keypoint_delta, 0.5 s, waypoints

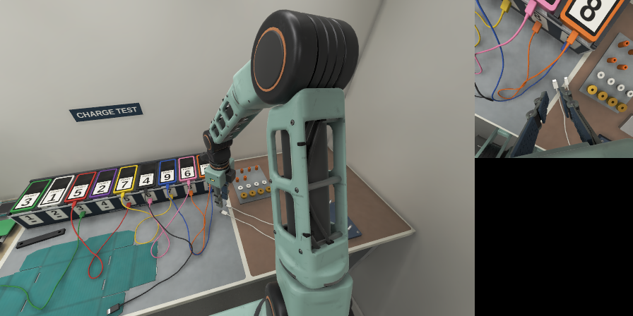R -58 593 447, -1 100 0, 46 0 89, 28. Base. Camera 698, 0 65 76, 100 0 0

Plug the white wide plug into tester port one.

R509586500500499500501499500 B500500500
